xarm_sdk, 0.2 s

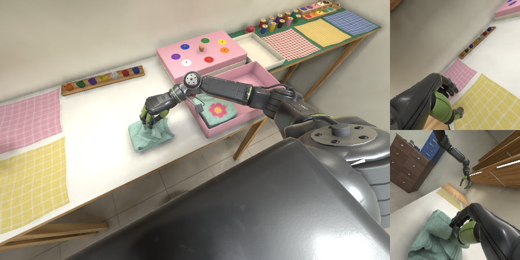R 437 -28 58, 0 50 -86, 1 86 50, 0, tips 12 51 119, 23 54 125, 3 60 127, -13 51 122, -28 53 109. L 472 453 170, 8 -3 -100, -96 25 -9, 35, tips 15 -21 124, 21 -72 126, 4 -72 126, -13 -72 122, -28 -74 110. Base. Head -27 60. Camera 81 -29 569, 44 -23 -87, -46 -89 0
right.set_servo_cartesian([437.1, -27.7, 58.4, 149.8, -0.5, 179.5])
right.set_gripper_position(0)
right.move_thumb(12.2, 51.4, 119.4)
right.move_index(22.8, 54.4, 125.1)
right.move_middle(2.9, 60.4, 126.8)
right.move_ring(-12.8, 51.2, 121.8)
right.move_little(-27.8, 52.5, 109.3)
left.set_servo_cartesian([472.2, 452.9, 169.7, -175.0, -0.2, -104.5])
left.set_gripper_position(313)
left.move_thumb(14.9, -21.4, 124.3)
left.move_index(20.8, -71.9, 125.7)
left.move_middle(4.0, -71.7, 125.6)
left.move_ring(-13.0, -72.2, 121.7)
left.move_little(-27.5, -74.4, 109.6)
base.move(0.0, 0.0, 0.0)
head.move(-27.4, 60.3)

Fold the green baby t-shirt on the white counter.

right.set_servo_cartesian([437.2, -34.9, 50.1, 149.5, -0.8, 179.4])
right.move_thumb(19.8, 75.2, 104.5)
right.move_index(19.3, 34.5, 115.0)
right.move_middle(4.8, 45.4, 119.5)
right.move_ring(-12.7, 50.7, 121.3)
right.move_little(-27.6, 53.3, 109.3)
left.set_servo_cartesian([472.2, 453.1, 169.6, -175.0, -0.2, -104.5])
left.set_gripper_position(311)
left.move_thumb(15.0, -21.2, 124.3)
left.move_index(20.8, -72.0, 125.6)
left.move_middle(4.1, -71.8, 125.6)
left.move_ring(-13.0, -72.3, 121.7)
left.move_little(-27.5, -74.6, 109.6)
base.move(-0.1, -0.1, 0.0)
